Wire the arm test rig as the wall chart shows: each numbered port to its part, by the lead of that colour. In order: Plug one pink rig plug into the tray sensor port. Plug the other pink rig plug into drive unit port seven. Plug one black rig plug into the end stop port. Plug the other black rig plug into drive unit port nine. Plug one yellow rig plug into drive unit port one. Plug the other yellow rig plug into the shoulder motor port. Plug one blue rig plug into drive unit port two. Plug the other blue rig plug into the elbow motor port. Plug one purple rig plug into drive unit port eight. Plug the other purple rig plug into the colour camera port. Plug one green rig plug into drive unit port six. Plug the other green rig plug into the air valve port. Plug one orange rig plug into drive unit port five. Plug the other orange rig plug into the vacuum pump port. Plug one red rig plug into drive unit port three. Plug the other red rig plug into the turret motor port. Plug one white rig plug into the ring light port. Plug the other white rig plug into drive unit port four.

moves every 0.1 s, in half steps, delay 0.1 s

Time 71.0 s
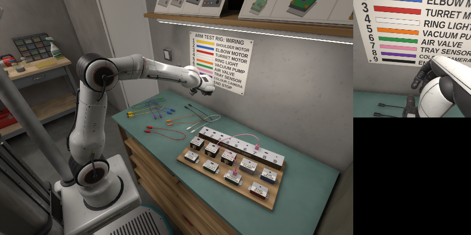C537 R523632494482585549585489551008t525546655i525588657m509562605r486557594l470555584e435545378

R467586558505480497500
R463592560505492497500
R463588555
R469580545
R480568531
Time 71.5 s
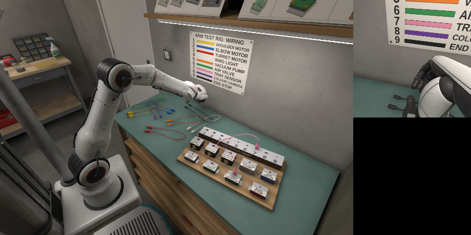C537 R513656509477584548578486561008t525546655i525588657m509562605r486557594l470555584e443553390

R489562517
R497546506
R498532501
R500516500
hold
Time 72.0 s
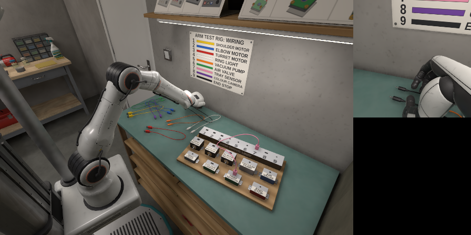C537 R511670513477584549578486561008t525546655i525588657m509562605r486557594l470555584e447559397

hold
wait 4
R500498496
hold
hold
R493508504t500501500i500499500
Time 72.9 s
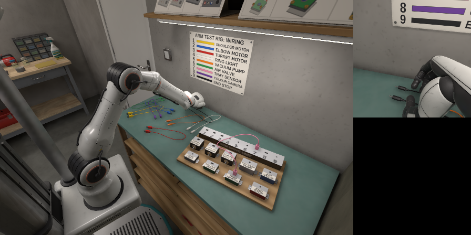C537 R511670513477584549578486561008t525546655i525588657m509562605r486557594l470555584e447560398

R488520511t500502499i500498499
R482526514t500505498i500496498m500500498r500500498l501500498
R482524514t500501499i500499499m500500501r500499500l501500500
R484520508t500503499i500496499m500500498r500500498l500500498
R488514506t500506498i501494498m500500495r500500496l500500496
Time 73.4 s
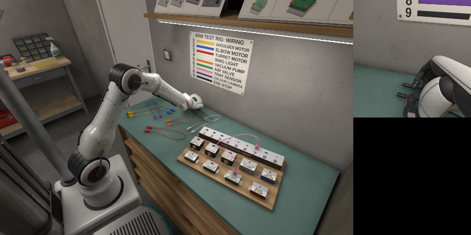C537 R508676516477584549578486561003t525549653i525586655m509562604r486557593l470555583e448562401

R488508511m500500495l501501496
R489508513t500496502i500503502m500500503r500500503l500500503
R491504509501500502500i499505503m500500503r500500503l500500503
R493502504m500500503r500500503
Rm500501502r500500501l501500501
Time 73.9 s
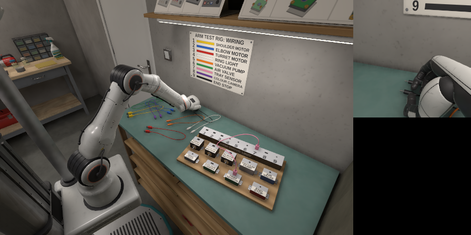C537 R504679519476584549578487561003t525549654i526585656m509561603r486557593l470555583e448564404

hold
R499500498
hold
Rt499503501i500497500
Rt499505501i500495500
R499500498i500495500
Rt500504500i501494500
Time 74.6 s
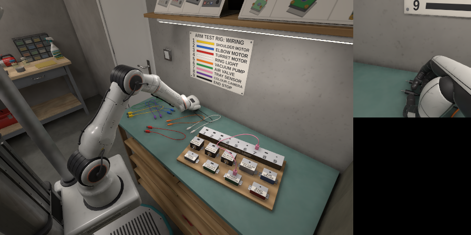C537 R504679519476584549578487561002t525550655i525584657m509562605r486557594l470555584e448564404

Ri501494500
Rt500503500i501494500
Rt500502499i501496498
Rt500503498i501496497m500500498r500501498l500500498
Rt500506497i501493496m500500496r500501497l500501497
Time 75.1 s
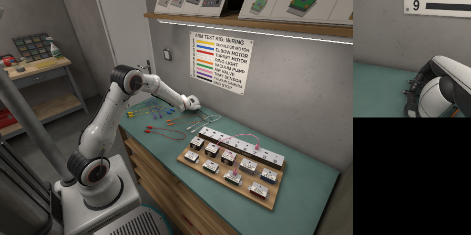C537 R504679520476584549578487561000t525553655i526579658m509562605r486557594l470555584e448564404

R499494498t500507497m500500495r500500496
R499486498i501492496m500500496r500500496l500501497
R499476498t500508496m500500497
R498470496t501509496i502491496m500500497r499501497l500500497
R498470496i502491495m500500496r499501496l501501497
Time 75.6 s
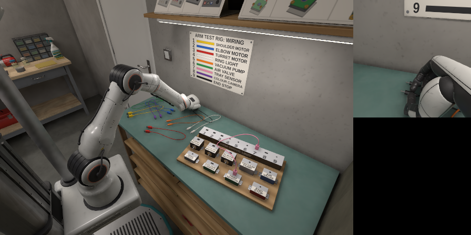C537 R504677520476584549578486561000t525553655i526578657m509562599r486557588l469557580e447563403

R499470498t501510496i502490495m500500496r500501496l501501497
R499480498t501511495i501490494m500500496r500501496l501501497
Ri501489494m500500496r500501496l500501497
hold
Rm500501497r500501497l500501498
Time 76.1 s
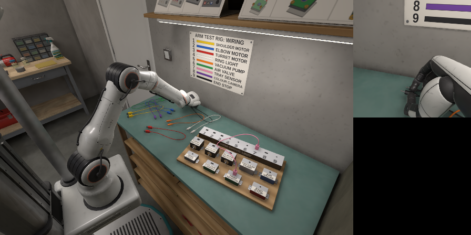C537 R504672520476584549578486561000t525553655i526578658m509562593r486559583l470558575e445561401

R500494496
R495480491m500501498r499502498l500501498
R491464482
R486446473t502512494
R482434466
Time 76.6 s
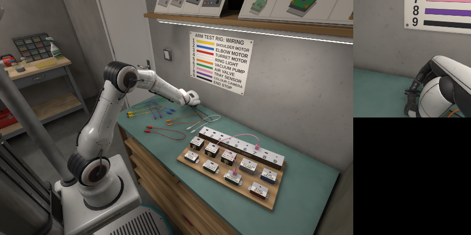C537 R503668518477584549578486561000t525553655i526578658m509564590r485561580l469560572e444559399

R478418462t502514493i503486492
R475410457497498499500t502516492i503484491
R477420460493496495500t502517491i503484490
R480438470491496491500t503518491i504483490l501499501
R483446475489496492500t503518490m500500501r500500501
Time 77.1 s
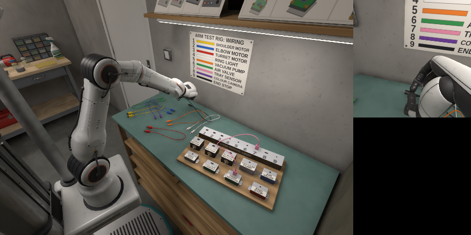C537 R498647508479585548578485561000t525553655i526578658m509564589r485561579l468560572e433547385

R483446475489496492500t503519490i504482489
R483450475488496490500
R483456475486496487500t503520489i504481488
R484458477486496487500
R484456477486496487500t503521488i504480487
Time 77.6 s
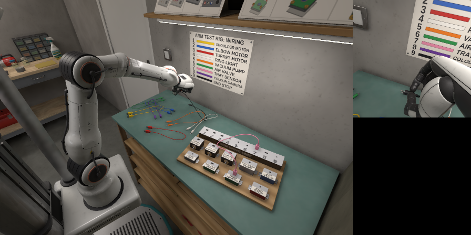C537 R494634502486591539575483564000t525553655i526578658m509564590r485561580l469559573e424542376

R484456477486496487500
R482450473484496486500t503522487i504479486m500500499
R476442467481494481500
R474438464480494479500
R468430456476494476500r500501499l500500499
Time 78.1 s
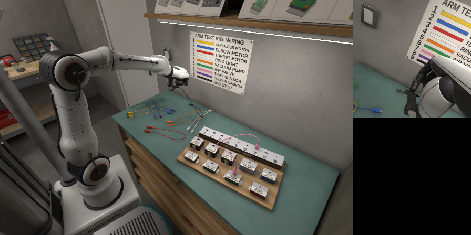C537 R489622495499596527570481569000t525553655i526578657m509564590r485561580l469559573e416539368

R462416448471494470500
R456404442467492467500
R456402437466492466500
R456400437464492465500
R454402438465492467500
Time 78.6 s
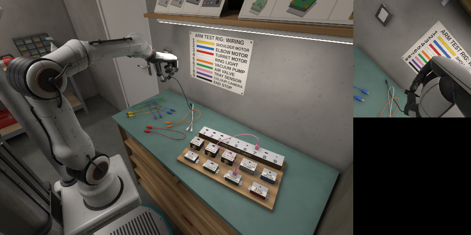C537 R481599480526597504560481578000t525553655i526578657m509564589r486561580l468559572e407538353

R454404438465492467500
R456406437465492467500
R456408437465492467500
R457410439466494468500
R461418442466494470500
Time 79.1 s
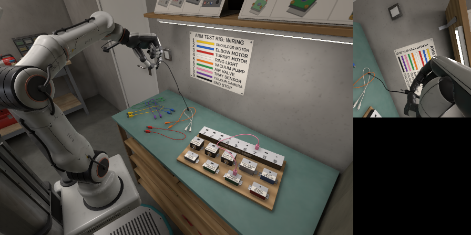C537 R470572462557580481548487587000t525553655i526578657m509564589r486561580l468559572e405538342

R467428450471496475500
R473440457476498479500
R477450465479498482500
R483462473483498484500
R489472479486500489500
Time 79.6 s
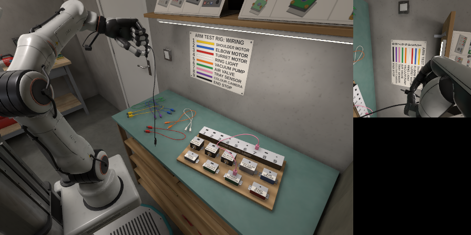C537 R462553448575558469541496591000t525553655i526578657m509564589r486561580l468559572e408539337

R493482486490500494500
hold
R501498497i504480488r500500499l501501500
Rt503517491i503484491m500501498r500501498l501501499
Rt502513493i502488494m500501497l500501499
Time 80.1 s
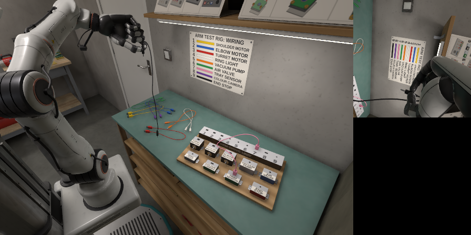C537 R461548445579551466540500592000t525553655i526578657m509564589r486561580l468559572e409539337

Rt502511494i502490495m500501499
hold
R504500498m500500501r499500500l501500501
hold
hold
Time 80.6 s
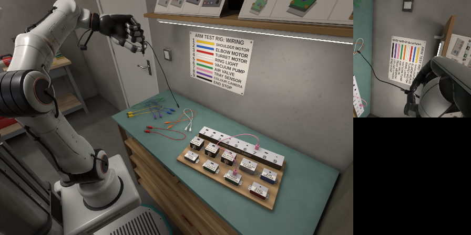C537 R461548445578551465540500591000t525553655i526578658m509565588r486562578l468560571e409539337

hold
hold
hold
hold
hold
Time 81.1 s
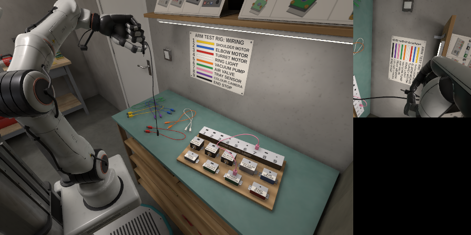C537 R461548445578551465540500591000t525553655i526578658m509565588r485562579l468560572e409539337

hold
hold
hold
hold
hold
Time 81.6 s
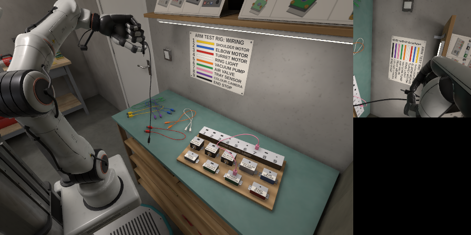C537 R461548445578551465540500591000t525553655i526578658m509565588r485562579l468560572e409539337

hold
hold
hold
hold
hold
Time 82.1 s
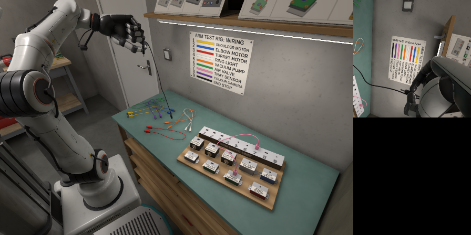C537 R461548445578551465540500591000t525553655i526578658m509565588r485562579l468560572e409539337

hold
hold
hold
hold
hold
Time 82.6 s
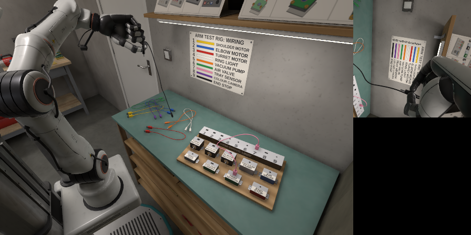C537 R461548445578551465540500591000t525553655i526578658m509565588r485562579l468560572e409539337

hold
hold
hold
hold
hold
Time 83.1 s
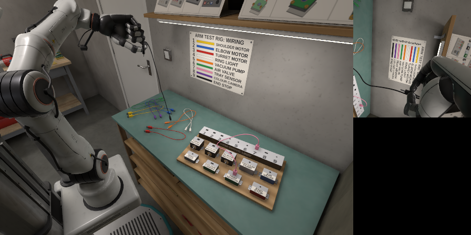C537 R461548445578551465540500591000t525553655i526578658m509565588r485562579l468560572e409539337

hold
hold
hold
hold
hold
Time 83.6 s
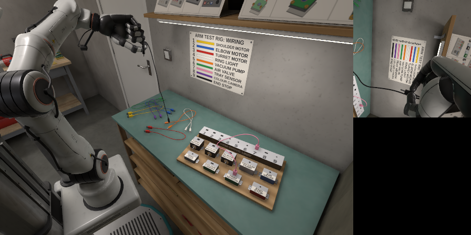C537 R461548445578551465540500591000t525553655i526578658m509565588r485562579l468560572e409539337

hold
hold
hold
hold
hold
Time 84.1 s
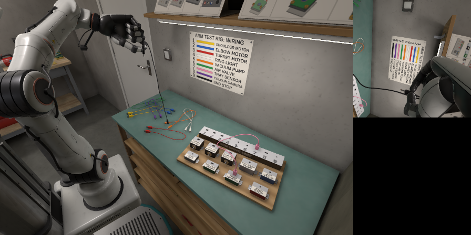C537 R461548445578551465540500591000t525553655i526578658m509565588r485562579l468560572e409539337

hold
hold
hold
hold
hold
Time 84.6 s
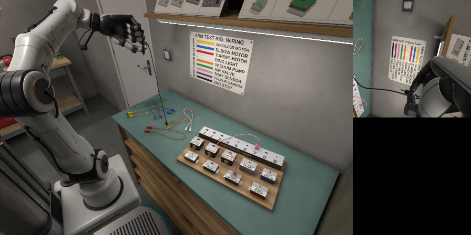C537 R461548445578551465540500591000t525553655i526578658m509565588r485562579l468560572e409539337

hold
hold
hold
hold
hold
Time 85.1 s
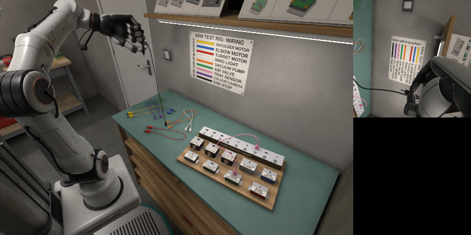C537 R461548445578551465540500591000t525553655i526578658m509565588r485562579l468560572e409539337

hold
hold
hold
hold
hold
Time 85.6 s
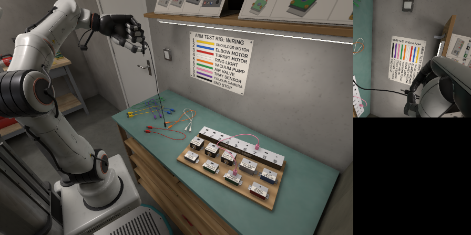C537 R461548445578551465540500591000t525553655i526578658m509565588r485562579l468560572e409539337

hold
hold
hold
hold
hold
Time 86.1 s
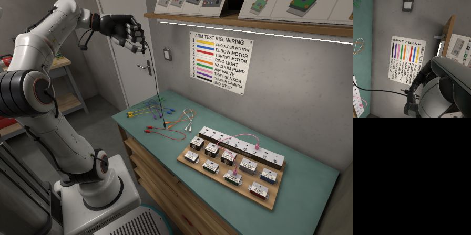C537 R461548445578551465540500591000t525554654i526578658m509565588r485562579l468560572e409539337

hold
hold
hold
hold
hold
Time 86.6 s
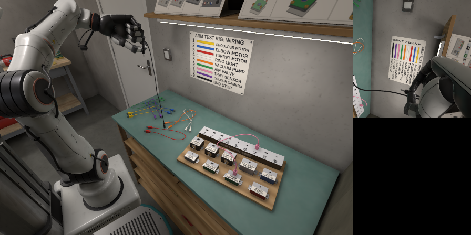C537 R461548445578551465540500591000t525554654i526578658m509565588r485562579l468560572e409539337

hold
hold
hold
hold
hold
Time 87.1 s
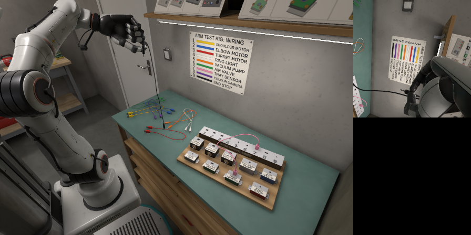C537 R461548445578551465540500591000t525554654i526578658m509565588r485562579l468560572e409539337

hold
hold
hold
hold
hold
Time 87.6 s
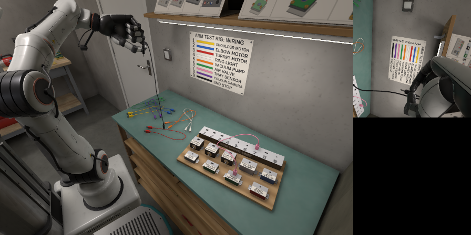C537 R461548445578551465540500591000t525554654i526578658m509565588r485562579l468560572e409539337

hold
hold
hold
hold
R542496469512520514500
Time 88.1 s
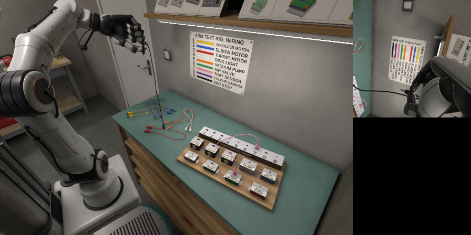C537 R461548445578551465540500591000t525554655i526578658m509565588r485562579l468560572e409539337

R582492441521542527500
R597490431526548534500t502513494i503487493m500499501r500499500l501499501
R590492435528546533500t502515493i503485491
R584490436534544530500t502517492i503483490
R580492438534544527500t502519490i503481488
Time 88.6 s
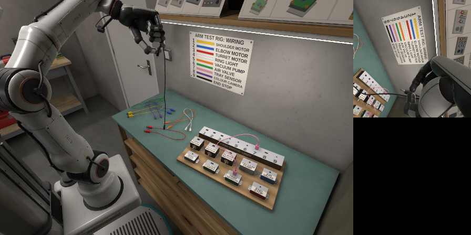C537 R480549430545577455571498570000t526554655i526578658m510564589r485561579l468559572e404539341

R576492438538544525500t502521489i504480487
R572494443541542522500t502521488i502478486
R569494442543542518500
R566494441546542514500t503521488
R564498437547542512500
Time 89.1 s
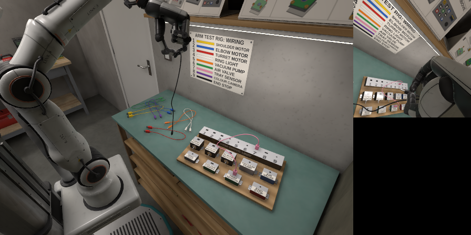C537 R498549415509597479594499535000t525554655i527578658m510564589r485561579l468559572e401538348

R565498435545542508500
R572500431543546505500
R578502425538550500500
R588506418529550499500
R594506415519544497500
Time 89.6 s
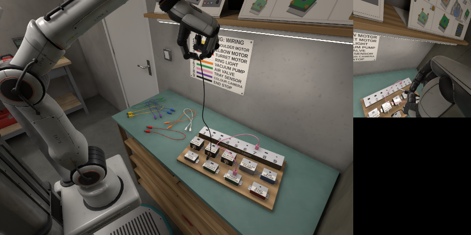C537 R517549399501598517600500493000t525554655i527578658m510564589r485561579l468559572e399538351

R598506415510538497500
R600504414503532496500
R602506413503532496500
R599506413507536492500
R594508415513542486500
